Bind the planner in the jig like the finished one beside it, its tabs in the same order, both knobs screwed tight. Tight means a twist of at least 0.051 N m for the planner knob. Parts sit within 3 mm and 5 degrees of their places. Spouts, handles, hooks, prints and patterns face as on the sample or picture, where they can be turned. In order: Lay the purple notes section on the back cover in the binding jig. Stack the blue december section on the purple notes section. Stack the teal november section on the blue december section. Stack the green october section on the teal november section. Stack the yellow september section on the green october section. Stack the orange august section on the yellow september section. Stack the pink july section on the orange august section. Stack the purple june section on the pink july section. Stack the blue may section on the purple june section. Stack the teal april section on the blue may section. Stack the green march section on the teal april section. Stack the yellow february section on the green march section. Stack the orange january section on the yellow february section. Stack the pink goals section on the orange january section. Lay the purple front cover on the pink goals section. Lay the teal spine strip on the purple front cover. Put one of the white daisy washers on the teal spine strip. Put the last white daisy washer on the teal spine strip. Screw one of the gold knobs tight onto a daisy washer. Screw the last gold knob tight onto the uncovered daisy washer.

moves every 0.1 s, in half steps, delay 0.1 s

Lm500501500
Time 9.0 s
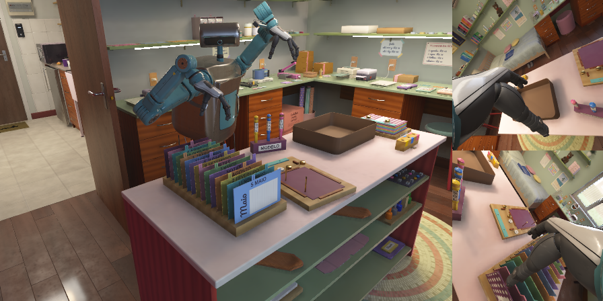C523 R489589549500600500590500457096t515488623i521606624m504606625e418590572 L567544627500600500410500543096t515512623i521394624m504394625e559519706

R503500499 L507504504500498500500t500494501i500506501m500506500
R508500497 L517512511500494500500t500489501i500511501m500512500
R517500493 L533524523501490498500t500489501i500512501m500512500
R525500490 L551538537499484497500t500487500i500512500m500512500
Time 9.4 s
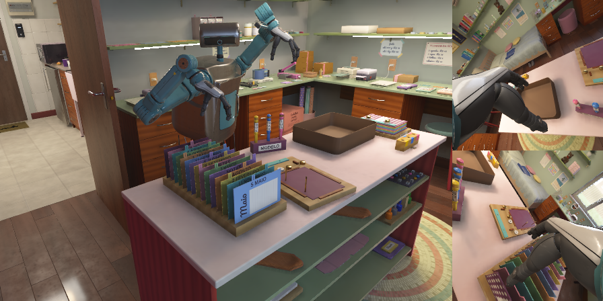C523 R491589548500600500590500457096t515488623i521606624m504606625e418589571 L570547630501600500408500539083t515503624i521405626m504404625e562520708

R532500489 L564546546499480497500t500488500i500511500m500512500
R538500488 L573552550500476496500t500488500i500511500m500512500
R537500485 L573552550502476496500t500487500i500511500m500512500e533516541
R536500487 L573552550501476498500t500488500i500512500m500512500
